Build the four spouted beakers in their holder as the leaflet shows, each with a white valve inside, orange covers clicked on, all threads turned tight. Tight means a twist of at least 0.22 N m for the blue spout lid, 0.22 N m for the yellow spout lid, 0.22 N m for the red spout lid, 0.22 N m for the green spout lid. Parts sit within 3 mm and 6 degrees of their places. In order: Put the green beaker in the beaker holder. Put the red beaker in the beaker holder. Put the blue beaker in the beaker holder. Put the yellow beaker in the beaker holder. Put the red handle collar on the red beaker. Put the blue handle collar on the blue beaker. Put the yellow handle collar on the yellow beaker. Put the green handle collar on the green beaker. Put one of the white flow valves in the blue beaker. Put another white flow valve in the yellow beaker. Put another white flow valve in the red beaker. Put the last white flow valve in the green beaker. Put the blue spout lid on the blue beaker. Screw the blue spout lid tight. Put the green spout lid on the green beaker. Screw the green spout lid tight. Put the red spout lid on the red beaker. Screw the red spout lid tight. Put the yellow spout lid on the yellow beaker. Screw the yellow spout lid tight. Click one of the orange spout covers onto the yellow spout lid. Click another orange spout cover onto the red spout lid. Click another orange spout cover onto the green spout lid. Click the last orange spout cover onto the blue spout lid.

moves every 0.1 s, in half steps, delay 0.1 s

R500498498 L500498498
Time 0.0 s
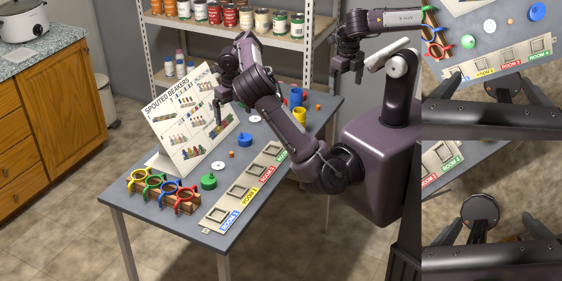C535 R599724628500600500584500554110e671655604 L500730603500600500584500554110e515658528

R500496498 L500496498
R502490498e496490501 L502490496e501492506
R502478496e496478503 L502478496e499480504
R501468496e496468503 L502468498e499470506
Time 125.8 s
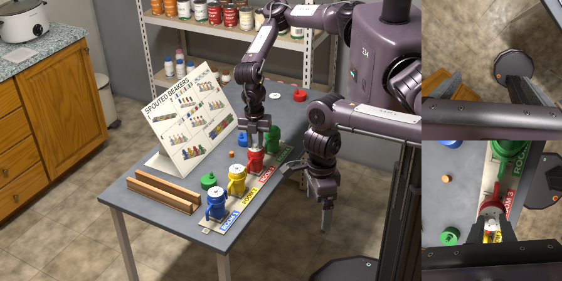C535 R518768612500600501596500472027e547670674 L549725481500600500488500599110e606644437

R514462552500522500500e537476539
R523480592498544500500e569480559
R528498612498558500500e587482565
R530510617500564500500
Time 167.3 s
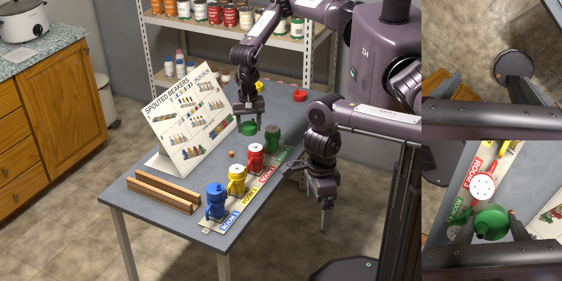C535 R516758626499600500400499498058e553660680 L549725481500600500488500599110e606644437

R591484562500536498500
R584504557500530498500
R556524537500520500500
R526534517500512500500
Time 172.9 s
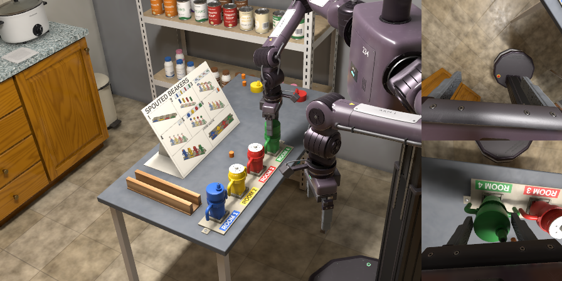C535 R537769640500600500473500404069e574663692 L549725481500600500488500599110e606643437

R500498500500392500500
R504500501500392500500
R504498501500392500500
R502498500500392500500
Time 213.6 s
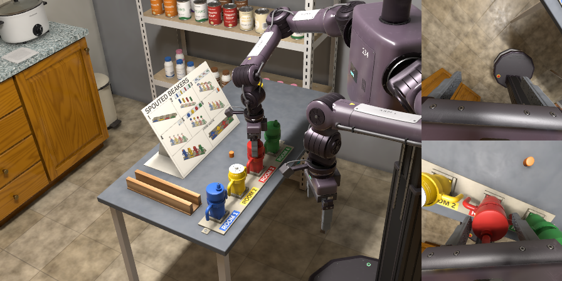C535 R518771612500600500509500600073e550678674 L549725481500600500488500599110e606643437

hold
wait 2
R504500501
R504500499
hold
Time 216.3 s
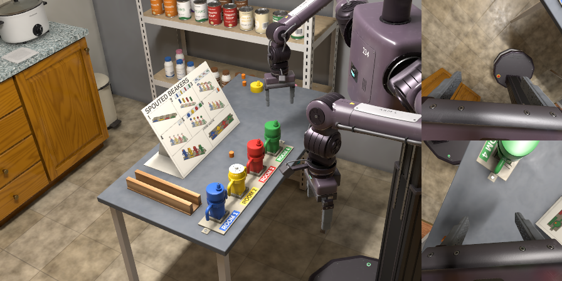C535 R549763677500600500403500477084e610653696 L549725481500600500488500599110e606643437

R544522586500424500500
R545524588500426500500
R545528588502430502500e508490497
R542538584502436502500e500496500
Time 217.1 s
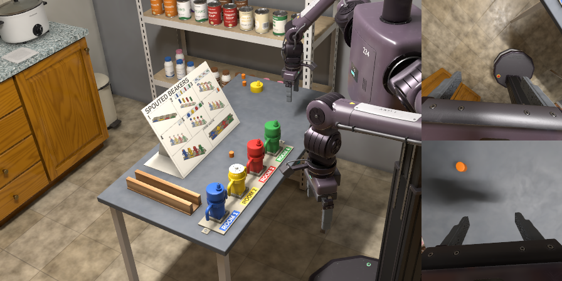C535 R566779711500600500461500408084e609650696 L549725481500600500488500599110e606643437

hold
hold
hold
hold
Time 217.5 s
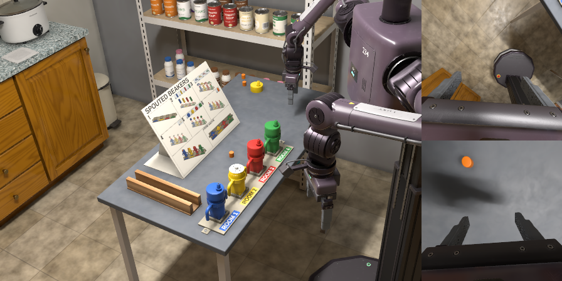C535 R566780712500600500465500406084e608650696 L549725481500600500488500599110e606643437

hold
hold
R498498498
hold
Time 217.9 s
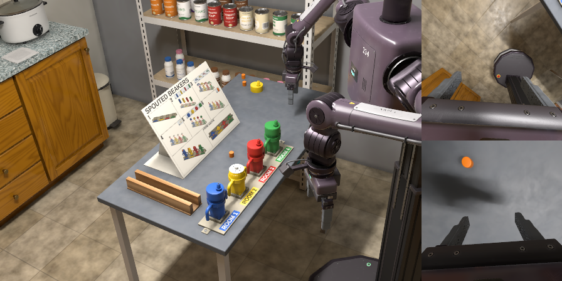C535 R566780712500600500465500406084e608650696 L549725481500600500488500599110e606643437

hold
hold
B500498501
B499491504
B499481507
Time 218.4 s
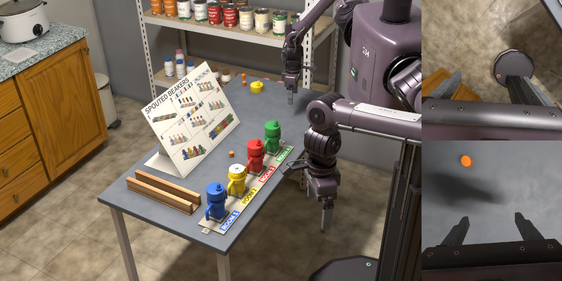C535 R565780712500600500465500406084e608650696 L549725481500600500488500599110e606643437

B499471511
B499462514
B498454517
B498449519
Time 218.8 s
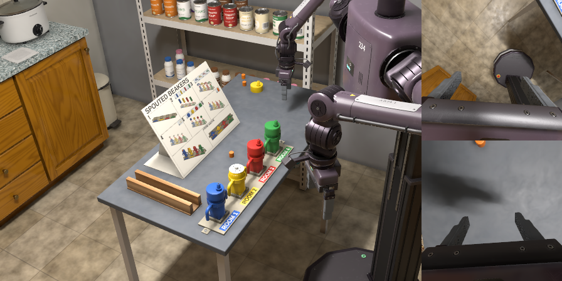C535 R559780723500600501469501405084e603650707 L551725492500600500484500599110e609643449

B499446521
B499445522
B498445522
B498447521
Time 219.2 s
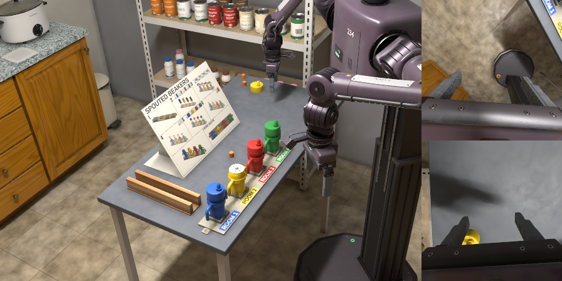C535 R546780743500600500475500403084e591650729 L554725512500600500478500597110e614643471

B499451519
B499457517
B499464514
B499472511
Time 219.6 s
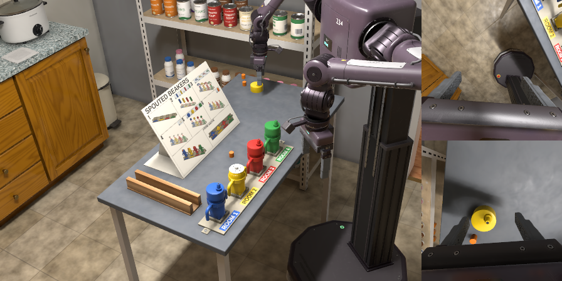C535 R534781760500600500480500402084e580650749 L555725529500600500472500596110e618643493

B499481507
B499491504
hold
hold
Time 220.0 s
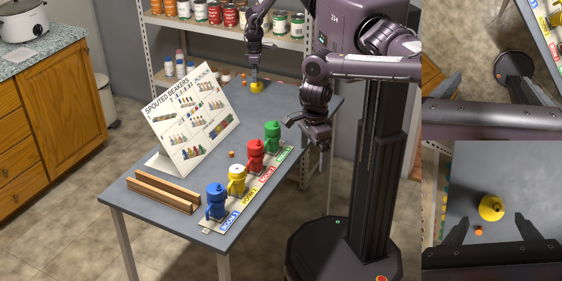C535 R530780764500600500482500402084e575650757 L555725535500600500470500595110e620643501

hold
hold
hold
hold
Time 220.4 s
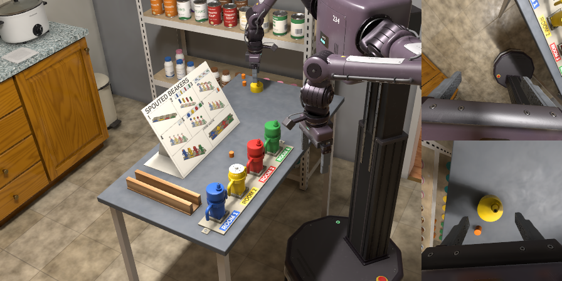C535 R530780764500600500482500402084e575650756 L555725534500600500470500596110e619643501

hold
hold
hold
hold
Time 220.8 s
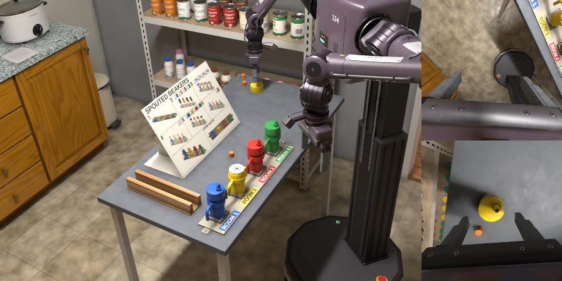C535 R530780764500600500482500402084e575650756 L555725534500600500470500596110e619643501

R504516499
R506536501
R504552501
R504560501
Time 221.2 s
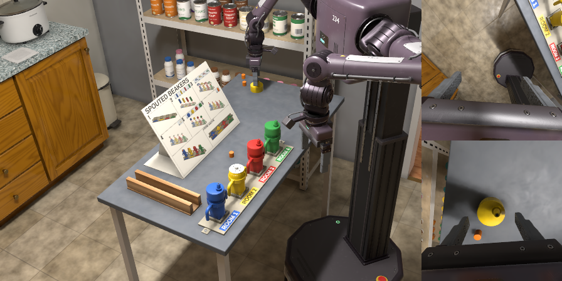C535 R531786764500600500482500402084e572652756 L555725534500600500470500596110e619643501

R502550498
R502530498
R504512501
hold
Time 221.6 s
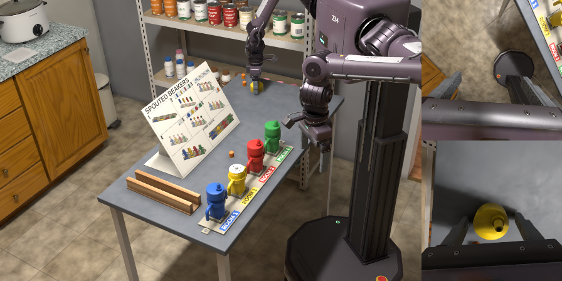C535 R531796764500600500482500402084e564658755 L555725534500600500470500596110e619643501

R502498498
R502498498500500500468
hold
L502500498
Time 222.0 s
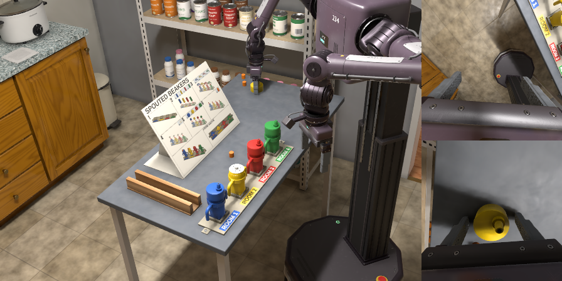C535 R531795764500600500482500402077e564658755 L555725534500600500470500596110e619643501

hold
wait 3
R502498498500500500492
hold
hold
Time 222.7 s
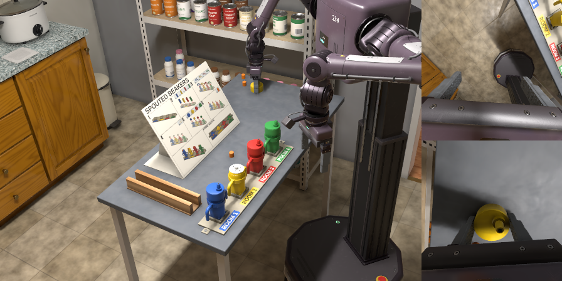C535 R531795764500600500482500402059e564658755 L555725534500600500470500596110e619643501

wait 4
R502478500
R500452498
R496420487500498502500
R492400471500494500500e568458505
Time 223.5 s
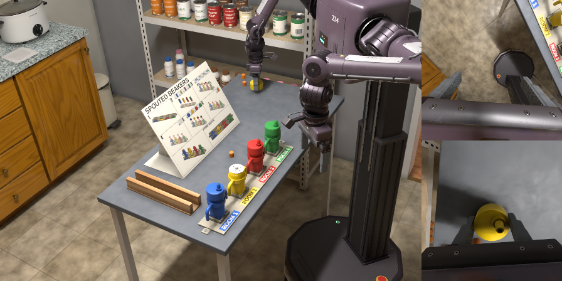C535 R531789764500600500482500402059e571652756 L555725534500600500470500596110e619643501

R482402447500492500500
R471414426500492500500
R463436407500490498500
R457456394500490498500
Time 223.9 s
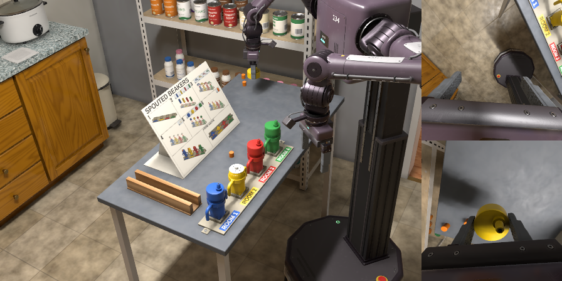C535 R526768751499600501488501401059e579647756 L556725534500600500470500596110e619643501

R455472390500490500500
R458480388500488500500
R460484384498488500500
R464484383498488500500
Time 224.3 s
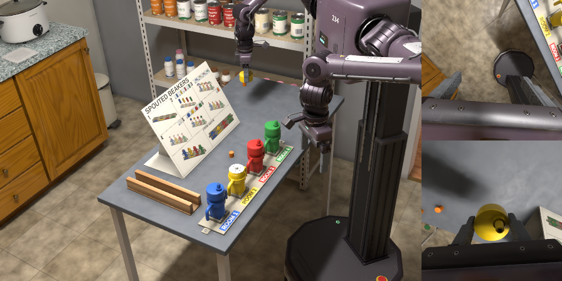C535 R516763727500600501497501400059e568653756 L555725534500600500470500596110e619643501

R468484383500488500500
R472484384500488500500
R477484380500488500500
R481484381500486500500
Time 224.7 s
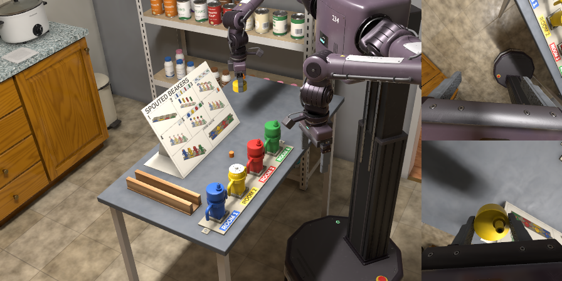C535 R509760704500600500505500400059e555660753 L555725534500600500470500596110e619643501

R485484381500486500500e404538444
R489484380500488500500e404528433
R491484380500488500500e403514421
R495486378498486500500e405494407
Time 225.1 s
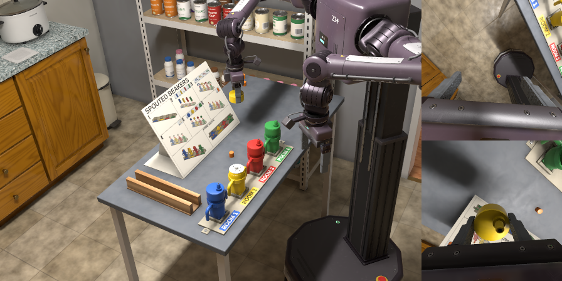C535 R505756674500600500516500401059e530669737 L555725534500600500470500596110e619643501

R495486378498486500500e410470400
R497486381500488500500e417456389
R497484379500488500500e427444378
R497484379500488502500e443450376
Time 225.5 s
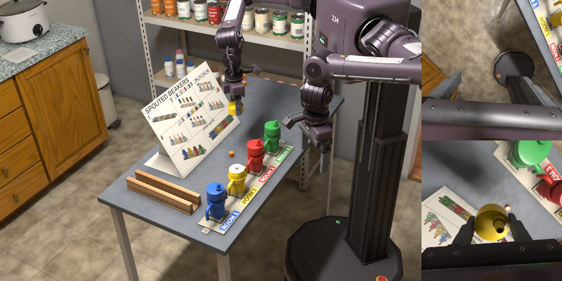C535 R503754651500600500524500403059e515663720 L555725534500600500470500596110e620643501

R497484381498488502500e463464374
R497486381498488500500e474470374 Le496500501
R497486381500488500500e486480375
R497484379498488500500e498476375
